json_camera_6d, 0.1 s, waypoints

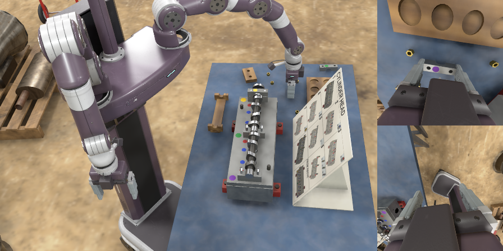R -210 201 1222, 12 72 69, -99 4 13, 94. L 443 -157 1783, 12 71 69, -22 70 -68, 75. Base. Camera 1196, -12 -71 -69
{"right": {"position": [-0.210, 0.201, 1.222], "rotation": [-0.067, 0.698, -0.713, -0.990, 0.041, 0.133], "gripper": 0.094}, "left": {"position": [0.443, -0.157, 1.783], "rotation": [0.968, 0.073, -0.240, -0.221, 0.699, -0.680], "gripper": 0.075}, "base": [0.000, 0.000, 0.000]}

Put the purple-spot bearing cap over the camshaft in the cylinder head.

{"right": {"position": [-0.210, 0.202, 1.221], "rotation": [-0.067, 0.698, -0.713, -0.990, 0.041, 0.133], "gripper": 0.094}, "left": {"position": [0.440, -0.171, 1.769], "rotation": [0.968, 0.075, -0.238, -0.222, 0.697, -0.682], "gripper": 0.064}, "base": [0.000, 0.001, 0.000]}
